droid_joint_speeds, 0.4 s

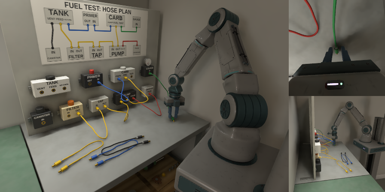R joints 52 39 26 120 -32 31 -144, 421 -214 27, -4 3 -100, -61 -79 0, 28. Torso joints 598. Camera 2 610 509, 57 -73 -37, -78 -63 4

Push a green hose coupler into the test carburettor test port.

[-0.02, 0.03, -0.03, 0.00, -0.03, -0.03, 0.02, 0.74, 0.000]
